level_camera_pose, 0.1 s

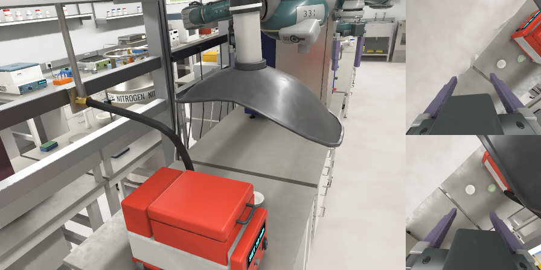R 128 260 1044, 0 100 0, -95 0 -30, 80. L 468 245 1021, 0 100 0, -95 0 -30, 80. Camera 826, -3 42 91, 100 8 0
R532565511500600500405500470080 L617561505500600500405500470080

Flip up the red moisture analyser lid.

R532570511 L617566505
